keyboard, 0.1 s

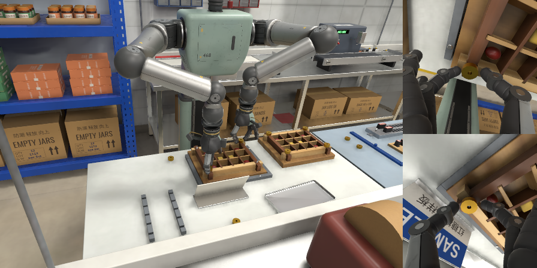R 59 641 852, 1 100 -1, 24 1 97, 33, tips 0 -26 145, 23 101 131, 0 25 146, -23 102 130. L 211 641 1070, -1 100 5, -84 2 -55, 30, tips 0 26 144, 23 -78 145, 0 -21 146, -23 -78 145. Base. Camera 713, 2 50 86, 100 -4 0

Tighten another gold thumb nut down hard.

R> a1 r10 x1 L> d3 r9 index 0 -6 -3 ring 0 -7 -3
